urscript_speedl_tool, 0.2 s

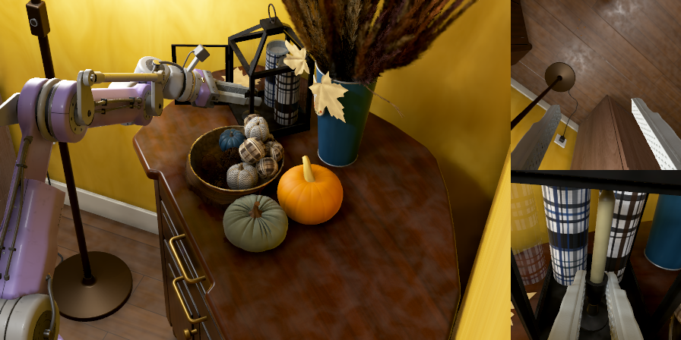R 17 1168 1427, 89 38 24, 26 0 -96, 21. L -665 974 1267, 0 100 0, -92 0 -39, 80. Camera 1235, 1 70 72, 100 -2 0

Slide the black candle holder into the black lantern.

speedl(in_tool([0.006, -0.002, 0.044, 0.00, 0.00, 0.00]), a=5) # right
rq_move(255) # right
speedl(in_tool([0.000, 0.000, 0.000, 0.00, 0.00, 0.00]), a=5) # left
rq_move(0) # left
